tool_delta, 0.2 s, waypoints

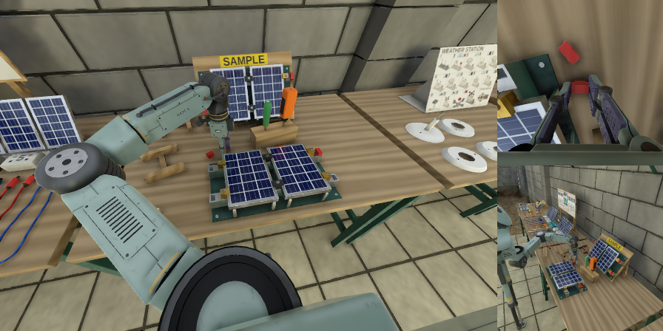R -99 455 489, 0 100 0, 4 0 100, 29. Base. Head -11 49. Camera 1340, 0 75 66, 100 0 0

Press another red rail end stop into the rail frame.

R500498480500500498490 B500500500
